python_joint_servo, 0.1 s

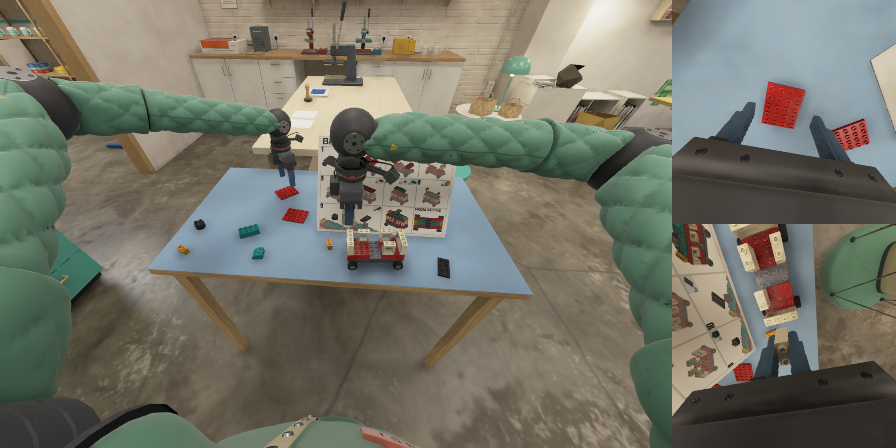R joints 92 30 -85 125 -86 94 0, 563 23 167, 1 0 -100, -100 -9 -1, 15. L joints 106 41 -119 88 103 -72 -6, 878 281 65, 0 0 -100, -74 -67 0, 77. Torso joints 557. Base. Head 6 43. Camera 146 10 541, 72 8 -69, 11 -99 0
right.servo_j([1.606, 0.518, -1.491, 2.176, -1.507, 1.632, 0.004])
right.gripper.move(0.015)
left.servo_j([1.845, 0.718, -2.075, 1.540, 1.791, -1.254, -0.101])
left.gripper.move(0.077)
torso.move(0.557)
base.move(0.000, 0.000, 0.000)
head.move(0.107, 0.751)

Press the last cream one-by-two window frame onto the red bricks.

right.servo_j([1.590, 0.576, -1.515, 2.219, -1.525, 1.618, -0.028])
right.gripper.move(0.000)
left.servo_j([1.844, 0.718, -2.075, 1.539, 1.791, -1.255, -0.101])
